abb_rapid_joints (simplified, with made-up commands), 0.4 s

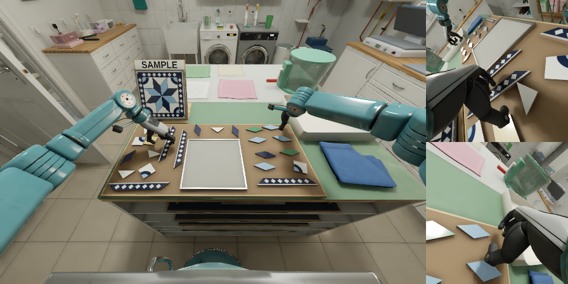R joints 91 39 -102 70 54 -59 75, 657 -330 51, 0 0 -100, 88 -48 0, 24, tips 16 19 106, 17 73 107, 6 43 74. L joints 66 32 -53 62 88 -83 -71, 558 225 31, 0 10 -100, 0 100 10, 37, tips 15 -11 113, 15 -82 114, 6 -44 74. Torso joints 308. Base. Head 0 49. Camera 146 0 511, 66 0 -75, 0 -100 0
T_ROB_R: MoveAbsJ [91.5,38.7,-102.5,69.5,54.2,-58.9,75.5], v10, fine, tool0;
T_ROB_R: g_MoveTo 23.9;
T_ROB_R: Set_thumb [16.2,19.5,106.4];
T_ROB_R: Set_index [16.7,73.4,107.1];
T_ROB_R: Set_middle [5.8,43.4,74.4];
T_ROB_L: MoveAbsJ [66.2,32.4,-52.9,62.0,88.0,-82.6,-71.2], v10, fine, tool0;
T_ROB_L: g_MoveTo 37.2;
T_ROB_L: Set_thumb [15.4,-10.7,113.3];
T_ROB_L: Set_index [14.9,-82.3,114.3];
T_ROB_L: Set_middle [6.2,-43.6,74.2];
Set_torso [307.9];
Set_base [0.0,0.0,0.0];
Set_head [-0.1,48.7];

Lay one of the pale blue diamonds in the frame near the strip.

T_ROB_R: g_MoveTo 24.2;
T_ROB_R: Set_thumb [16.2,18.9,106.0];
T_ROB_R: Set_index [16.6,73.8,107.2];
T_ROB_R: Set_middle [5.8,43.5,74.7];
T_ROB_L: MoveAbsJ [65.1,31.5,-51.1,61.4,90.3,-81.8,-72.1], v40, fine, tool0;
T_ROB_L: g_MoveTo 20.3;
T_ROB_L: Set_thumb [16.4,-20.5,106.8];
T_ROB_L: Set_index [16.5,-73.0,107.5];
T_ROB_L: Set_middle [6.2,-43.5,73.5];
Set_head [-0.2,48.7];
